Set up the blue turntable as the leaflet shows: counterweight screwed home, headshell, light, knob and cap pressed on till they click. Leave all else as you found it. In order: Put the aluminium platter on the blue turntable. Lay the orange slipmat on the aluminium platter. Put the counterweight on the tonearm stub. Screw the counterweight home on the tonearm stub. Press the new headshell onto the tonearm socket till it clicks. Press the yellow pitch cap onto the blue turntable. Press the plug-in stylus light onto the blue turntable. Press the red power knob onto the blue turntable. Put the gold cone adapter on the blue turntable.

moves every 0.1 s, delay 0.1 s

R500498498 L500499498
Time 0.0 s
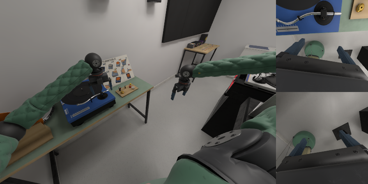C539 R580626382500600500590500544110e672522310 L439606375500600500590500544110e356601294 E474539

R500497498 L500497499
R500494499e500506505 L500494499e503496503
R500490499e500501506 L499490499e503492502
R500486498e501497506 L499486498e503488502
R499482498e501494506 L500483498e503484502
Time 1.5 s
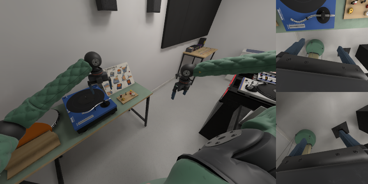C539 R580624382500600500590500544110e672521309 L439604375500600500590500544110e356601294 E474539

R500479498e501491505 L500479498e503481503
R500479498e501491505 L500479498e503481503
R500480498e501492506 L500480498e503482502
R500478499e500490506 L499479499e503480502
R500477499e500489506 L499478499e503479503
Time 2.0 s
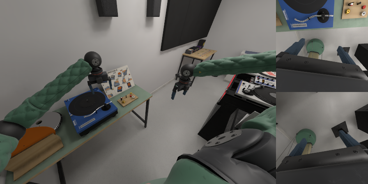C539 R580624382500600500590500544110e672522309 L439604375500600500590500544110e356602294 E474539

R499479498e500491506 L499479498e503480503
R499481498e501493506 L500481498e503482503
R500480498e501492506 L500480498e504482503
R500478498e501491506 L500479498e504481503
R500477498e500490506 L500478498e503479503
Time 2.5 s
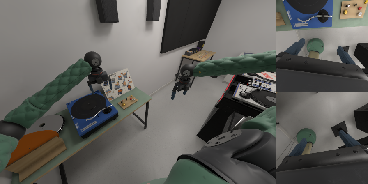C539 R580624382500600500590500544110e672521309 L439604375500600500590500544110e356601294 E474539

R500478498e500491506 L499478498e503480503
R499479499e500491506 L499478499e503480503
R499481499e500493507 L499482499e503482503
R500481498e501494506 L499482498e504483503
R500480498e501493506 L500480498e504482503
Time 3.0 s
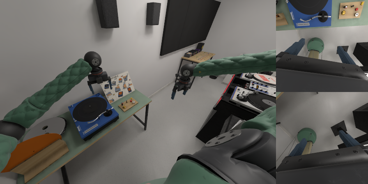C539 R580624382500600500590500544110e672521308 L439604375500600500590500544110e356601294 E474539

R500479498e500491506 L500479498e504481503
R500478498e500491506 L500478498e503480503
R499479498e501493507 L499480498e503481503
R499481498e501493507 L499481498e503482502
R500483499e501494508 L500483498e503482502
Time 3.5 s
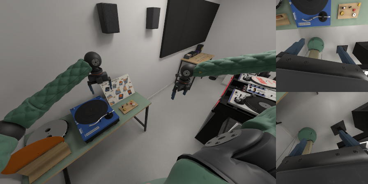C539 R580624382500600500590500544110e672521309 L439605375500600500590500544110e356601294 E474539

R500488498e501498508 L500488498e503486502
R500491498e500503507 L499492499e503492502
hold
hold
L500497498
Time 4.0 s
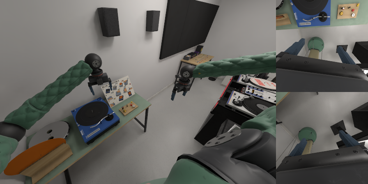C539 R580626382500600500590500544110e672522309 L439606375500600500590500544110e356602293 E474539

hold
hold
hold
B502498501
B504494504
B507490506
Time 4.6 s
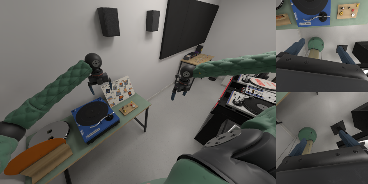C539 R580625382500600500590500544110e673522310 L439606375500600500590500544110e357602294 E474539

B511485509
B514481511
B516477513
B519474515
B522471518
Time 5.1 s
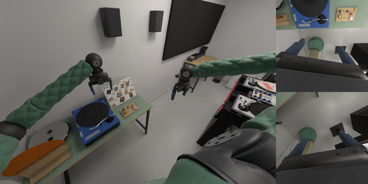C539 R580626383500600500590500544110e673522312 L439606375500600500590500544110e357602295 E474539

B524467520
B526464521
B529462523
B531460524
B532456526
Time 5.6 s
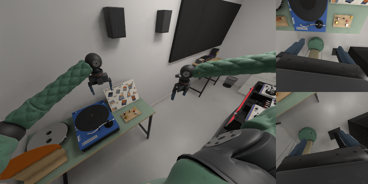C539 R580625383500600500590500544110e672522310 L439606375500600500590500544110e357602295 E474539

B532456526
B534455527
B534455527
B534454527
B535453528
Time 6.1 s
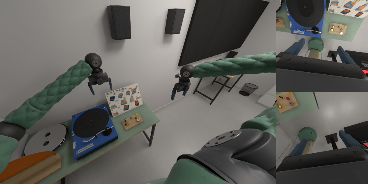C539 R580626382500600500590500544110e672522313 L439606374500600500590500544110e356602294 E474539

B535454528
B535454528
B533456526
B532457526
B531460524
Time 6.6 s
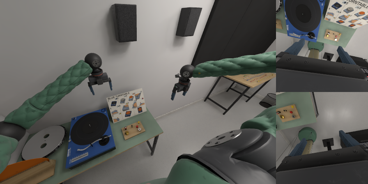C539 R580626382500600500590500544110e672522312 L439606374500600500590500544110e356602294 E474539

B529461523
B526464521
B524467520
B523470518
B520473516
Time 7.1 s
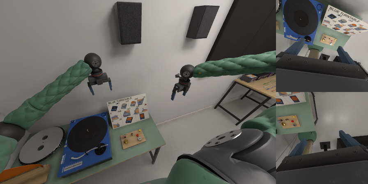C539 R580625381500600500590500544110e672521311 L439606374500600500590500544110e356602293 E474539

B516478513
B514481512
B511485509
B508489506
B505493504
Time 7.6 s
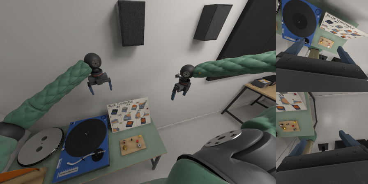C540 R580626381500600500590500544110e672521308 L439606374500600500590500544110e356602292 E474539

hold
hold
hold
E510500
E535500
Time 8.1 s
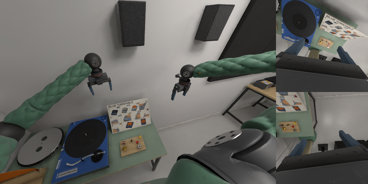C539 R580625382500600500590500544110e672522309 L439606374500600500590500544110e356602294 E474539

E568500
E596500
E607500
E600500
E573500
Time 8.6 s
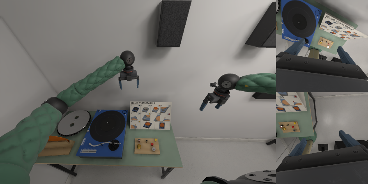C539 R636626337500600500600500504110e691522232 L504606387500600500600500504110e395602346 E498539

hold
hold
hold
hold
hold
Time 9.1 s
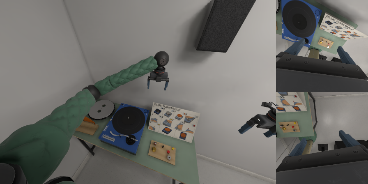C539 R655626309500600500599500484110e689522196 L536606384500600500599500484110e421602365 E509539

hold
R498498498
Le501492503
Le496480506
Le492472507
Le492468507
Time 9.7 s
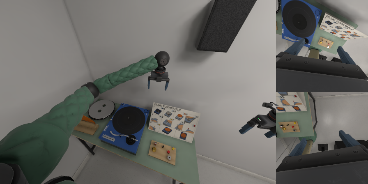C539 R655625308500600500599500484110e689522196 L536606384500600500599500484110e418594367 E509539

Le493466507
Le494467506
Le495468505
Le496469504
Le499467504
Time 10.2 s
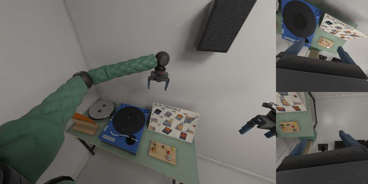C539 R655626308500600500599500484110e689522196 L536607384500600500599500484110e412576369 E509539

Le499469503
Le501479502
hold
hold
hold
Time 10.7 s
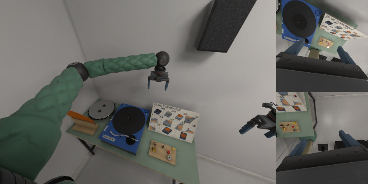C539 R655626308500600500599500484110e689522196 L536606384500600500599500484110e410566370 E509539

hold
R498498503 L495497497500499500500
R497497508501499500465 L490496494500498500472
R494497514502498500500 L483495492500497500500
R490497520502497500500 L477495492500496500500
R486498525502497500500 L472496492500494500500
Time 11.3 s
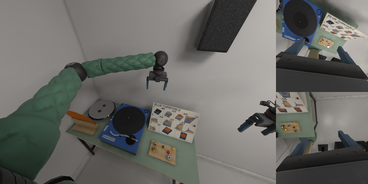C539 R653625315499600502599501487075e692531199 L529605381500600500599500489085e404566368 E509539

R484497526502497500500 L469497493500494500500
R483498525503497500500 L468497494500494500500
R481499524503496501500 L468498495500494500500
R479498522503496500500e500585528 L469500496500494500500e477500491
R477499522503497500500e496576532 L468501497500493500500
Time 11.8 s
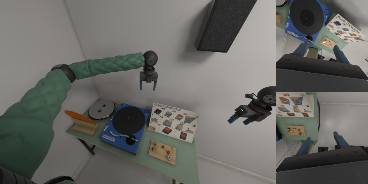C539 R645625328498600506600503493075e695567209 L515604378500600500600500499082e388566362 E509539

R469500525503496500500 L460504500500492500500
R461501528504494500500 L452508503500491500500
R454502529505494501500 L447511506500490500500
R452502527504494501500 L448512508500490500500
R451504523504494500500 L450514509499490500500e466504477
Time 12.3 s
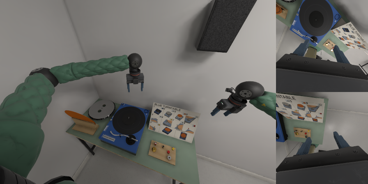C539 R623626345496599513600504504075e689601232 L488610381500600500598500518082e366568350 E509539

R451505520505494501500 L451516510499490500500
R451506518505494501500 L452517511500489500500
R449506516504494501500e477528543 L452519512501489500500
R447507514504494501500e480517542 L452520514501490500500
R447507512505495501500e479516540 L453521515500490500500
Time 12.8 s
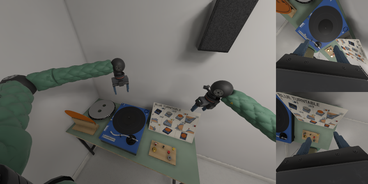C539 R599630354493598519599505515075e679616254 L465619387500600500593500536082e347571334 E509539

R446508511505494501500e474524539 L453524517500489501500
R448508509504494501500e471527536 L456525517500490500500
R448509507504494501500e470526534 L458525517500490500500
R447510504505494501500e469525531 L458526517501489500500
R448510502505494501500e469524528 L460527518501489500500
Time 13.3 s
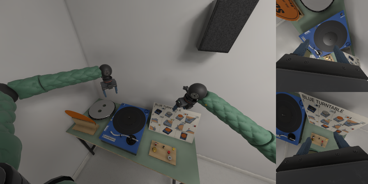C539 R569635360489596527597504526075e665629272 L440634397500600499584500554082e337573321 E509539

R449511500505494501500e469522526 L462527518500490501500
R449513497504494501500e468522524 L464529518500490501500
R450513495504494501500e468521521 L465530519501490500500
R450514493505494502500e468521518 L465533520501490500500
R451515490505494502500e469521514 L467533520501489500500
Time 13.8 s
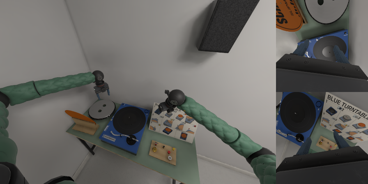C539 R541643359484593533593503537075e649641283 L419651408500600500572500569082e334577315 E509539

R453517485504494501500e470521511 L469534520500489501500
R455518481504494501500e471520508 L471535521500490501500
R459518480504494501500e474519504 L474537521501490500500
R464516480504495501500 L475537521501490500500
R471514480503496501500 L477540521501490500500
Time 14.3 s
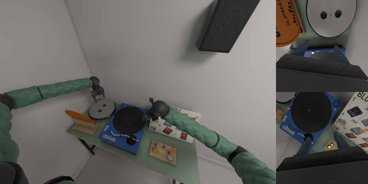C539 R516653351479590538588501547075e635651286 L403672420500600499556500583082e337583317 E509539

R479511483502497501500 L480541522501490500500
R487508488502498501500 L483542522501489501500e523521521
R492505491501498501500 L486542521500489501500
L489541520500490500500
R500499497 L491538518501491500500
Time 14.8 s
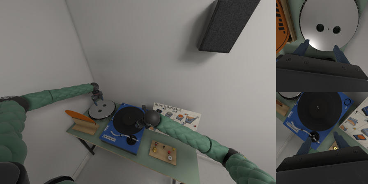C539 R507658344476588540586500551075e632655285 L392696433500600499539501592082e346594325 E509539

L493532515501493501500
L496525511501495501500
L499516507501496500500
L500509504501497500500e517509512
L501503502
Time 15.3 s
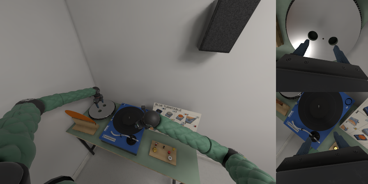C539 R507658344476588540586500551075e631655284 L388711439500600500528500596082e354601329 E509539

L501499500
L501498499
hold
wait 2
L501497498
R501498498 L502495498
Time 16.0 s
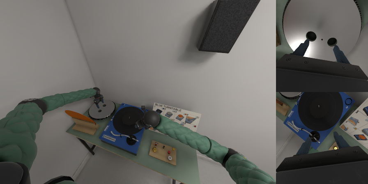C539 R507658344476588540586500551075e631655284 L388712440500600500527500596082e354602330 E509539

hold
hold
hold
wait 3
L501501498
L501504499500501500500
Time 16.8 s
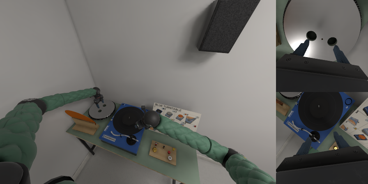C539 R507658344476588540586500551075e631655284 L389712440500600500527500596082e354602330 E509539

L501510499500503500500
L502516500500503500500
L501520499500502500500
L501521499500502500500
L500519499
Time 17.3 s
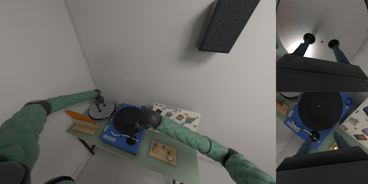C539 R507658344476588540586500551075e631655284 L389722440500600500532500595082e359607331 E509539

L502517498
L501510498
L500504499
L501501499
hold
